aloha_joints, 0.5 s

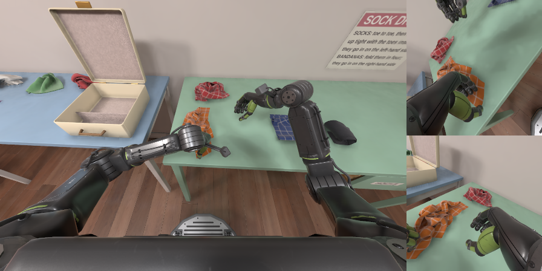R joints 37 29 -16 107 51 -86 27, 526 -156 319, -3 39 -92, 98 21 6, 30, tips 15 24 124, 21 69 125, 4 70 126, -13 70 122, -27 72 109. L joints 50 20 -69 117 28 -98 54, 404 4 210, -6 12 -99, -93 36 10, 35, tips 15 -21 124, 21 -72 126, 4 -72 125, -13 -72 122, -28 -74 109. Torso joints 396. Base. Head 0 52. Camera 98 -1 720, 61 0 -79, 0 -100 0
[0.880, 0.347, -1.209, 2.045, 0.483, -1.702, 0.949, 0.37, 0.015, -0.021, 0.124, 0.021, -0.072, 0.126, 0.004, -0.072, 0.125, -0.013, -0.072, 0.122, -0.028, -0.074, 0.109, 0.648, 0.509, -0.282, 1.875, 0.896, -1.496, 0.474, 0.31, 0.015, 0.024, 0.124, 0.021, 0.069, 0.125, 0.004, 0.070, 0.126, -0.013, 0.070, 0.122, -0.027, 0.072, 0.109, 0.396, 0.000, 0.000, 0.000, 0.000, 0.907]

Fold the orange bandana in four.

[0.868, 0.349, -1.218, 2.032, 0.468, -1.681, 0.947, 0.37, 0.015, -0.022, 0.124, 0.021, -0.072, 0.126, 0.004, -0.071, 0.125, -0.013, -0.071, 0.122, -0.028, -0.074, 0.109, 0.648, 0.509, -0.282, 1.875, 0.896, -1.496, 0.474, 0.31, 0.015, 0.024, 0.124, 0.021, 0.068, 0.125, 0.004, 0.069, 0.126, -0.013, 0.069, 0.122, -0.027, 0.072, 0.109, 0.396, 0.000, 0.000, 0.000, 0.000, 0.907]
